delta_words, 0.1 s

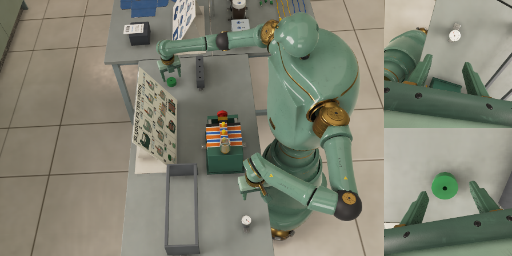R -221 1534 1425, 2 100 2, 95 -3 31, 74. L 127 1345 640, 0 100 0, -99 0 -16, 56. Base. Camera 1584, -6 81 58, 100 7 0

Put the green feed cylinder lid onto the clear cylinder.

R right 0 L right 3 down 1 near 7 ccw 6 B500500500
